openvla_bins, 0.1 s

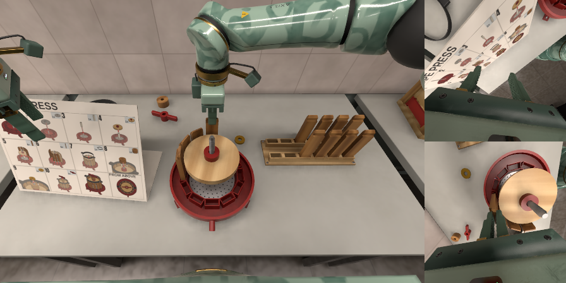R 0 -61 496, -1 61 80, 1 80 -61, 7. L -378 -37 404, 1 62 79, 53 66 -53, 61. Base. Head -1 52. Camera 1434, 0 -62 -79

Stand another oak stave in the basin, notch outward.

128 129 129 128 129 127 0 128 128 128 128 128 128 140 128 128 128 128 128
